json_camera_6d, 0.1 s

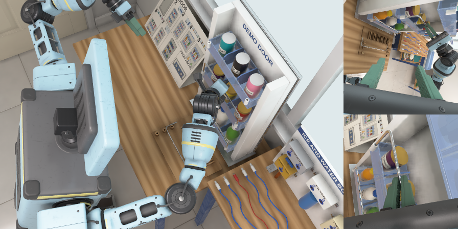R 177 -114 1483, 32 -40 86, 63 -59 -51, 5. L -118 -304 1472, 60 72 35, 31 19 -93, 59. Base. Camera 1712, 4 -43 -90
{"right": {"position": [0.177, -0.114, 1.483], "rotation": [-0.711, -0.701, -0.064, 0.625, -0.588, -0.514], "gripper": 0.005}, "left": {"position": [-0.118, -0.304, 1.472], "rotation": [0.733, -0.671, 0.113, 0.315, 0.188, -0.930], "gripper": 0.059}, "base": [0.000, 0.000, 0.000]}

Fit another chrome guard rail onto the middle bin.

{"right": {"position": [0.177, -0.110, 1.491], "rotation": [-0.711, -0.701, -0.064, 0.626, -0.588, -0.513], "gripper": 0.000}, "left": {"position": [-0.118, -0.304, 1.472], "rotation": [0.733, -0.671, 0.112, 0.315, 0.188, -0.930], "gripper": 0.059}, "base": [0.000, 0.000, 0.000]}
